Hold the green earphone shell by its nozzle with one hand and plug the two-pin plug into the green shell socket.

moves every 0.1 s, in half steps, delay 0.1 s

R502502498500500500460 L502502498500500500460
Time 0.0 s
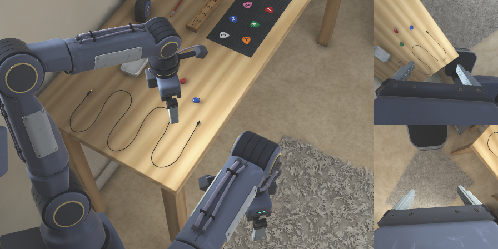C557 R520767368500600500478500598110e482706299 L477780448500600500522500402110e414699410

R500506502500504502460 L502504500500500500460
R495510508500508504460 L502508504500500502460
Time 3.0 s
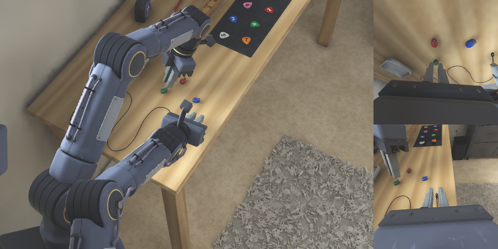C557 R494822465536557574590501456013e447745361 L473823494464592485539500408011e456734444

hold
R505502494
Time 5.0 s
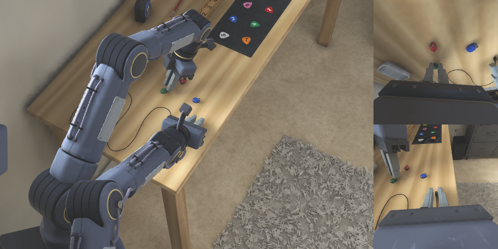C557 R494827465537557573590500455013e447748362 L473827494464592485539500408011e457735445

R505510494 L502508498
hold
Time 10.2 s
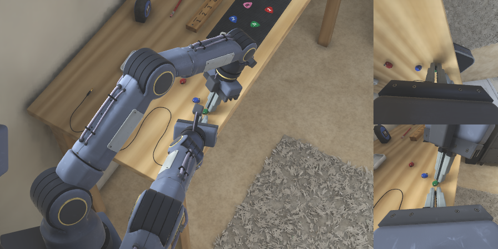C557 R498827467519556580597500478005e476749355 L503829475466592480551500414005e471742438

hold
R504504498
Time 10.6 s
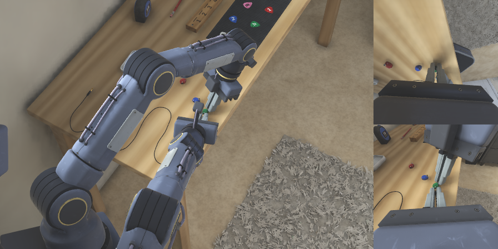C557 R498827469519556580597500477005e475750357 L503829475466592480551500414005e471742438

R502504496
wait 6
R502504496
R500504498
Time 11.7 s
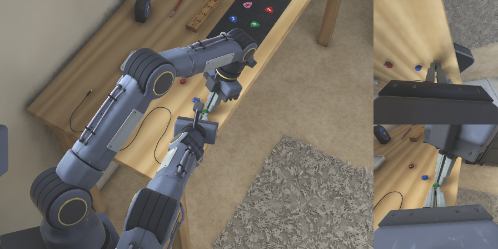C557 R498828469519556580597500477005e474751357 L503829475466592480551500414005e471742438

R504504498
R504504500
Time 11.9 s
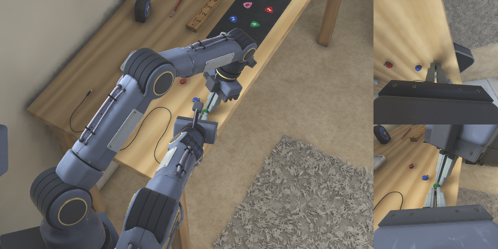C557 R498828469519556580597500477005e474751357 L503829475466592480551500414005e471742438

R504504500
R504504500
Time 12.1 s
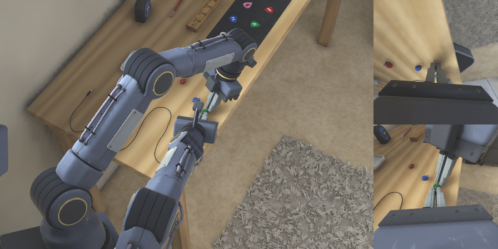C557 R498828470519556580597500477005e474751357 L503829476466592480551500414005e471742438

R504504500 L502504498
hold
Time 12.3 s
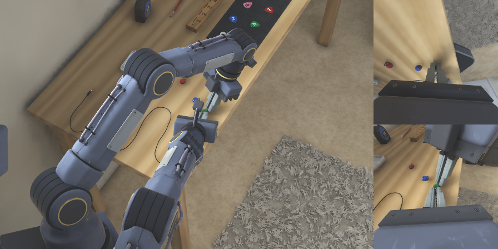C557 R498828470519556580597500477005e473752358 L503829476466592481550500414005e471742438

R504504498
hold
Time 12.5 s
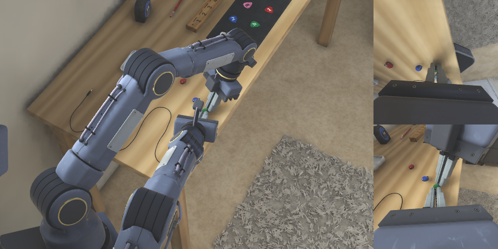C557 R498828470519557580597500477005e473752358 L503829476466592481550500414005e471742438

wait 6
R504504498
R504504500
hold
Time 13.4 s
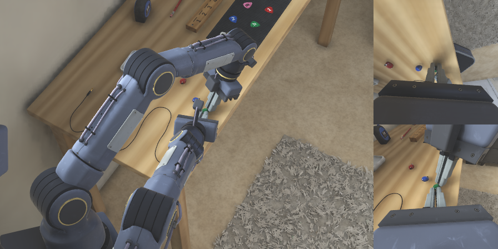C557 R498828471519557580597500477005e473752358 L503829476466592481550500414005e471742438

R504504502
L503504494
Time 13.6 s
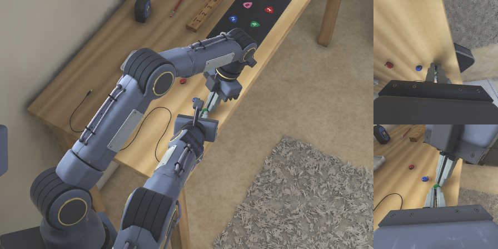C557 R498828471519557580597500477005e472752358 L503829476466592481550501414005e471742438

R506504503 L501504492498500500500
R506504505 L501504490
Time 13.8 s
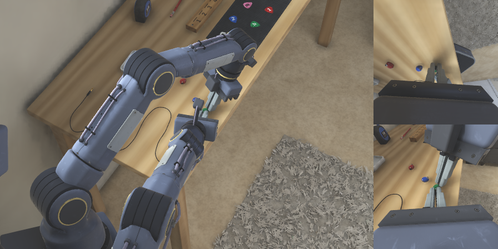C557 R498828471519557580597500477005e472753358 L503829476466592481550501413005e471742438

R506504505 L501504488
R506502505
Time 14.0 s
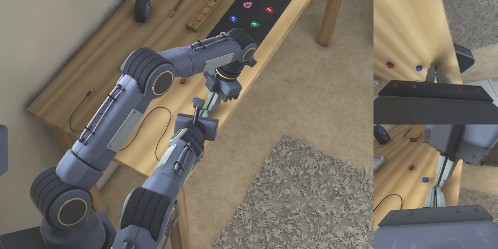C557 R498828472519557580597500478005e472753359 L503829476467593482550501413005e471741438

R506502505 L499506488
hold
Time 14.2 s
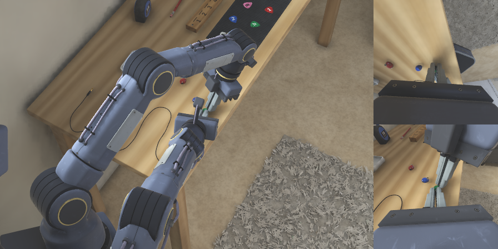C557 R498828472519557580597500478005e471753359 L503829476467593482550501413005e471741438

L501506490
R504502498 L501506492
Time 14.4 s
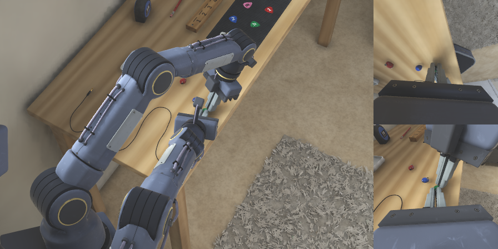C557 R498828472519557580597500478005e471753359 L503829476467593482550501413005e471741438

R503502494 L503506494
R503502490502498500500 L502506496
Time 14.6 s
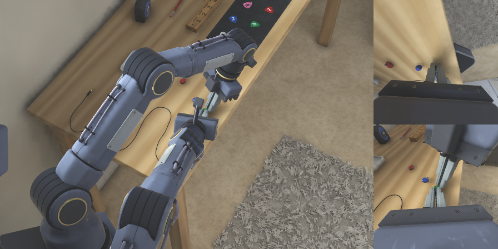C557 R498828472519557580597500477005e471753359 L503829476466592481550500413005e471741438

R503502490
L502504500
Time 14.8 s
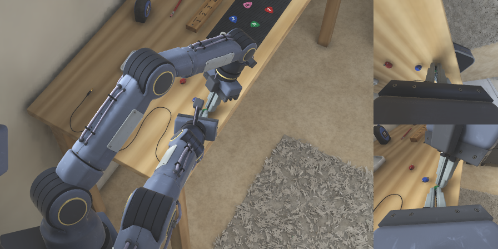C557 R498828471518556581598500478005e472753358 L503829475466592480550500414005e471742438

hold
hold
R504504496
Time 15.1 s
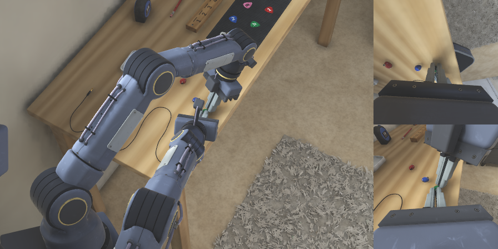C557 R498828471518556581598500478005e473753358 L503829475466592480550499414005e471742438

hold
L502504500
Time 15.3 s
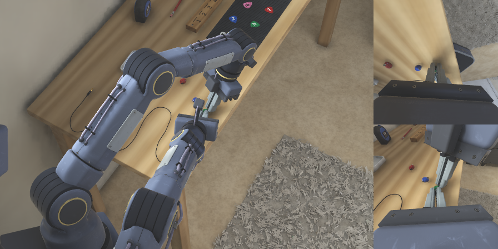C557 R498828471518556581598500478005e473753358 L503829475467592480550500414005e471742438

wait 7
R502504496500500500510 L502504500500500500510
R502504496500500500505 L502504500500500500505
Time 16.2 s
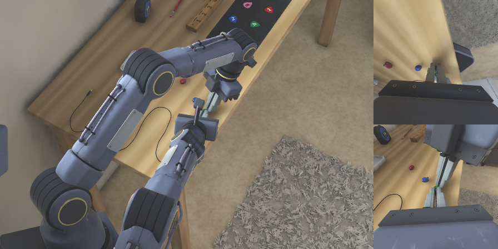C557 R498828471518556581598500478005e473753358 L503829475467592480550500414005e471742438

hold
hold
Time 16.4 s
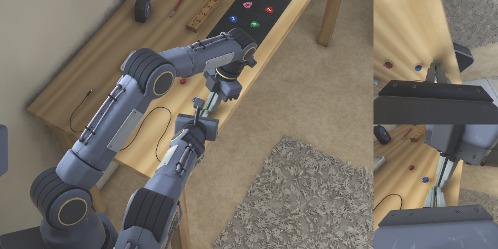C557 R498828471518556581598500478005e473753358 L503829475467592480550499414005e471742438

hold
R503502494
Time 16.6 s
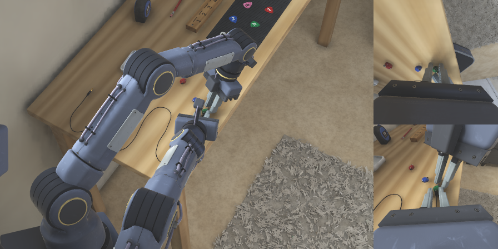C557 R498828472518556581598500478013e473753358 L503829476467592480550499414013e471742438

R503502494
hold
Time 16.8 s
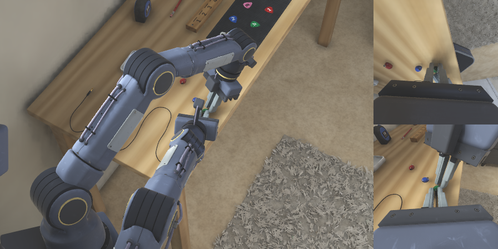C557 R498828471518556581598500478010e473753358 L503829476467592480550499414010e471742438

R503504494 L502500498
R503500492 L504496498
R501494488 L504490500
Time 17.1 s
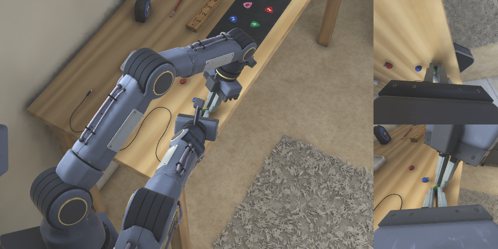C557 R498828471518556581598500478010e473753358 L503829476467592480550499414010e471742438

R500486484 L506482501
R498478478 L510472503
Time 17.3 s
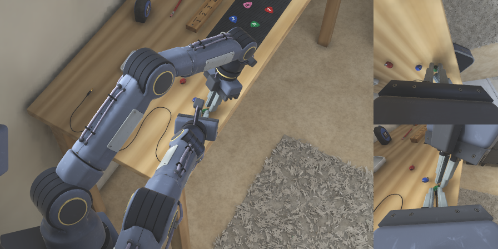C557 R498827471518556581598500478010e473752358 L503828476467592480550499414010e471742438

R497468470 L514460503
R497462466500502500520 L514452503500500500520
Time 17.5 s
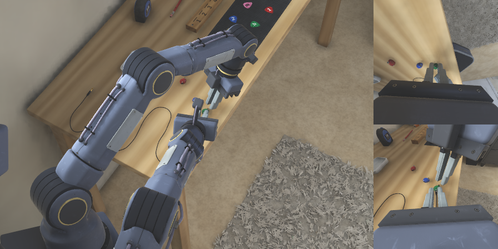C557 R497824469518556581598499478010e474748356 L504825476467592480550499414010e471741438

R497456466 L514446505
R495464469500500502500 L512454505
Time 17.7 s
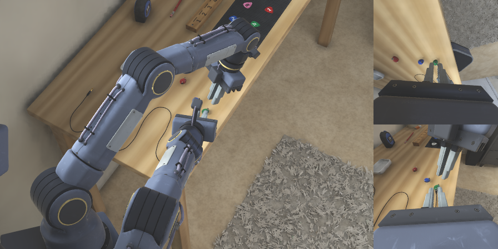C557 R497819466519556581598499478010e474742353 L505819477467592480550499414010e471740437

R498474476 L510468503
R501488484 L508484501
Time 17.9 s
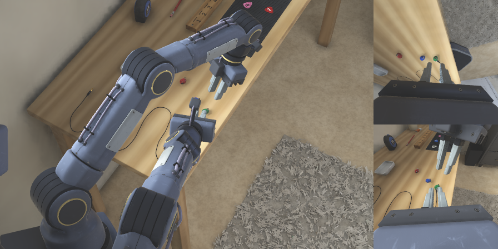C557 R496814463519556581597500478011e474737350 L506813478467592480550499414028e471740437

R501496492 L504494500
hold
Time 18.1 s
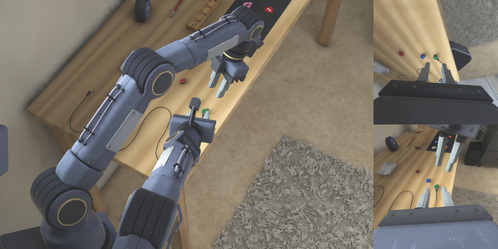C557 R496813461518556581597500478030e474735349 L507811478467592480550499414030e471740437

R502504496
hold
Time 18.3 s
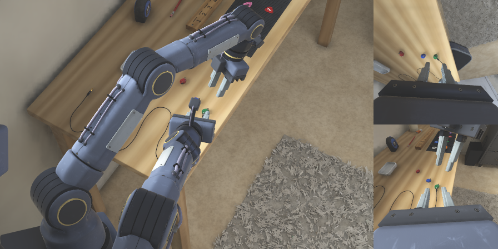C557 R496812461518556581598500478030e474735349 L507811478467592480550499414030e471740437

hold
hold
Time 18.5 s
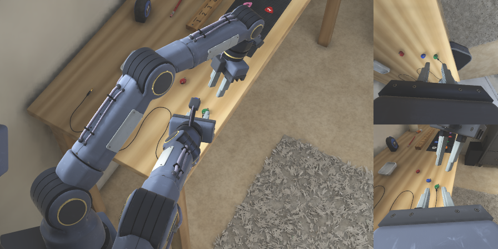C557 R496812461518556581598500478030e474735349 L507811478467592480550499414030e471740437

hold
hold
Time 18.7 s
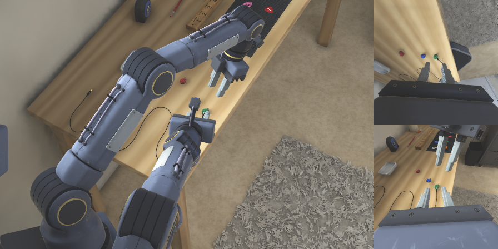C557 R496812461518556581598500478030e474735349 L507811478467592480550499414030e471740437

hold
hold
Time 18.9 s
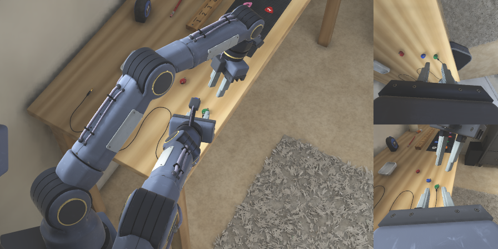C557 R496812461518556581598500478030e474735349 L507811478467592480550499414030e471740437

done
